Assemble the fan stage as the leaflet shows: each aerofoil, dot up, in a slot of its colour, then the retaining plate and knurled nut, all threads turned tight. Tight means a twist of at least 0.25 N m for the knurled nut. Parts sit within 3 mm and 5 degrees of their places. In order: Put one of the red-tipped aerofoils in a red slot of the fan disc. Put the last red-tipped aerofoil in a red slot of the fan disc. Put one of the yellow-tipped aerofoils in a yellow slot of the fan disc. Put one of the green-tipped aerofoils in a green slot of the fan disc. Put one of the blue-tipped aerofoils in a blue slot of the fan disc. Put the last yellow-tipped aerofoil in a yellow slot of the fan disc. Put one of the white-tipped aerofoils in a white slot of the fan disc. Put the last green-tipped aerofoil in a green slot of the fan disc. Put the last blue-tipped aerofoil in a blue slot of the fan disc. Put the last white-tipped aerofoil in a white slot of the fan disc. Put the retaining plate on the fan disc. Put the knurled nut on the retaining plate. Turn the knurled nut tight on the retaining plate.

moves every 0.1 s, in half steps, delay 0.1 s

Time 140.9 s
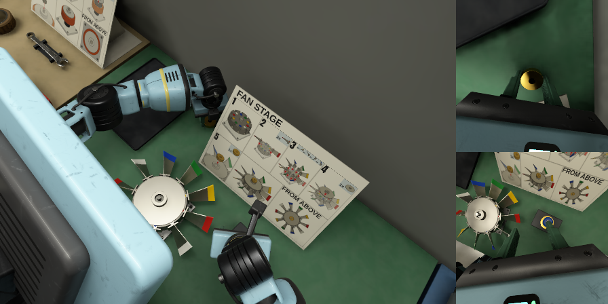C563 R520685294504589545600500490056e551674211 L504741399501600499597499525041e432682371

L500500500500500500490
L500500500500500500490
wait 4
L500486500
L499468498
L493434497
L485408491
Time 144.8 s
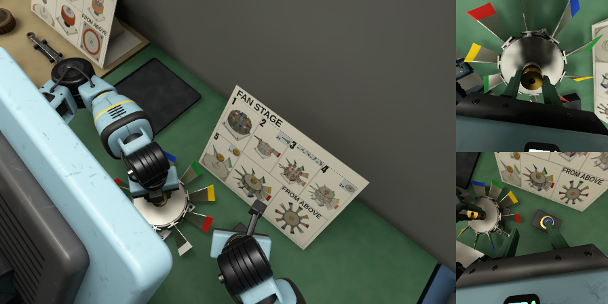C563 R520685294504589545600500490056e551674211 L470713322500600500597500524041e419670380

L500512500
L500498500
hold
hold
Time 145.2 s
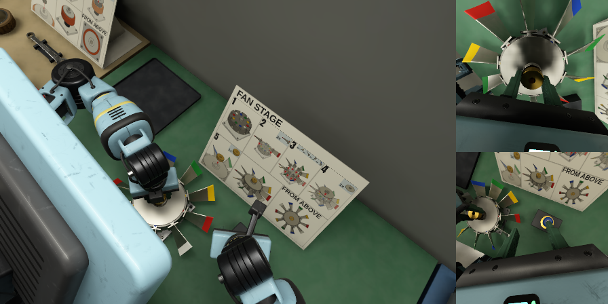C563 R520685294504589545600500490056e551674211 L470714322501600500597500524040e419670380

hold
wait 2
L500498500500504500500
L500500500500532500500
L500502500500562500500
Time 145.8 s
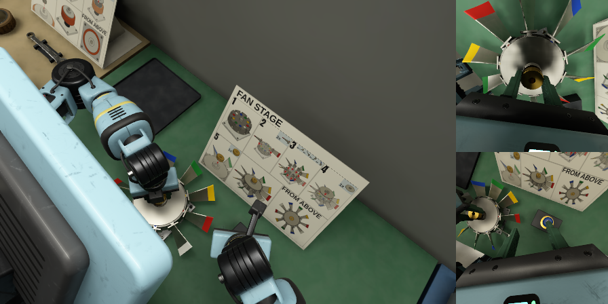C563 R520685294504589545600500490056e551674211 L470714322501600500598500520040e419670380

L500502500500576500500
L500504500500580500500
L501502502500580500500
L501502502500580500500
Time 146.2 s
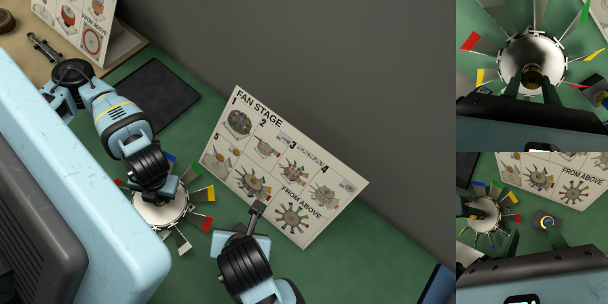C563 R520685294504589545600500490056e551674211 L470714322500600500594500465040e419670380

L503502501500580500500
L503502501500580500500
L503502501502580499500
L503502501501580497500
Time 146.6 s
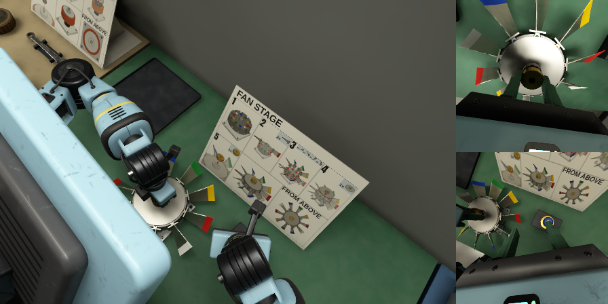C563 R520685294504589545600500490056e551674211 L470714322500600500558500418040e419670380

L503502501499582498500
L504502500500580500500
L504502500499580498500
L503502498499580498500
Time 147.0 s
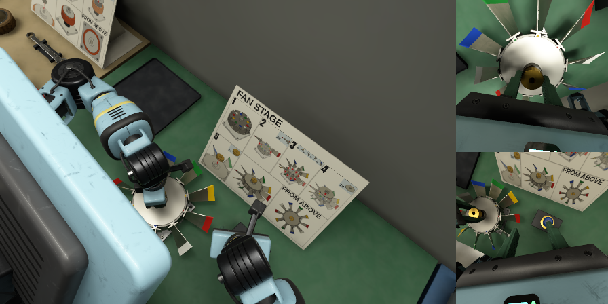C563 R520685294504589545600500490056e551674211 L470714322500600500501500400040e419670380

L503502498499580498500
L503502498499580498500
L503502498499580498500
L503502498499580498500
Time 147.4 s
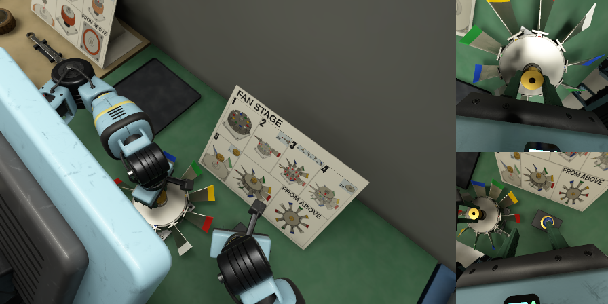C563 R520685294504589545600500490056e551674211 L470714323500600500445500417040e419670380

L502502496499582498500
L502502496499582498500
L502502496499580498500
L502502496499580498500
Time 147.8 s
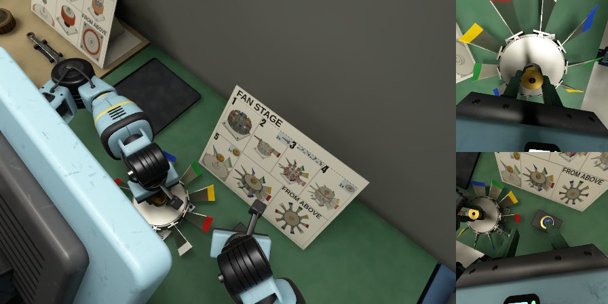C563 R520685294504589545600500490056e551674211 L470714323500600500407500463040e419670380

L502502496499580498500
L501502494499580498500
L501502494499582498500
L501502494499582498500
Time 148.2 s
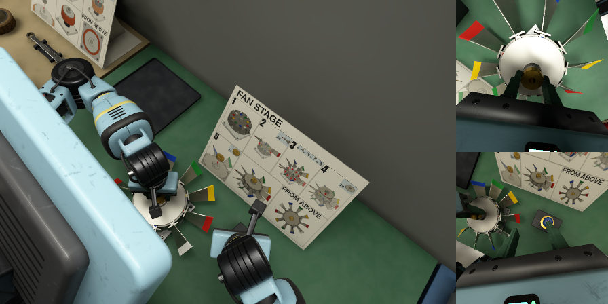C563 R520685294504589545600500490056e551674211 L470714323500600501402500521040e419670380

L501500494499580498500
L500502496497580499500
L500502496497582499500
L500502496499582498500
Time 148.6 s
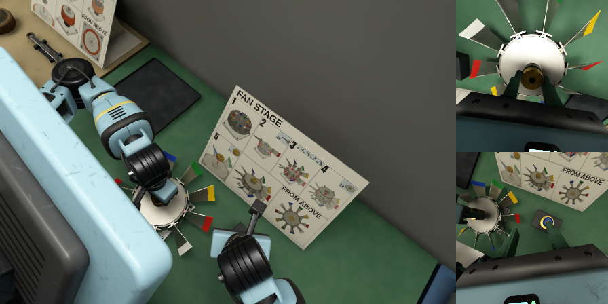C563 R520685294504589545600500490056e551674211 L471714323501600500431500572040e419670380

L500500496499580498500
L500500496497580499500
L498502497497580499500
L498502497498582501500
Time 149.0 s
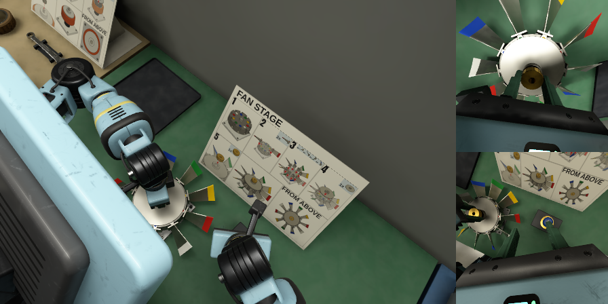C563 R520685294504589545600500490056e551674211 L471714322501600500484500599040e419670380

L498500497498580501500
L498500497498580501500
L499502498500580500500
L499502498500574500500
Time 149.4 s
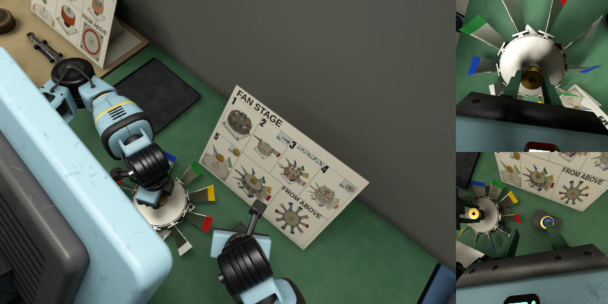C563 R520685294504589545600500490056e551674211 L471714322501600500542500591040e419670380

L499502498500544500500
L499500498500516500500
hold
hold
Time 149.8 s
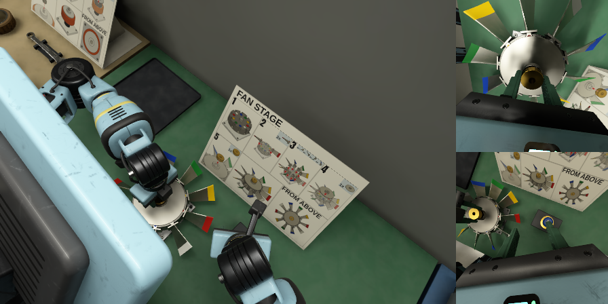C563 R520685294504589545600500490056e551674211 L471714322501600500565500576040e419670380

L499502498500500500510
L499502498500500500508
hold
hold
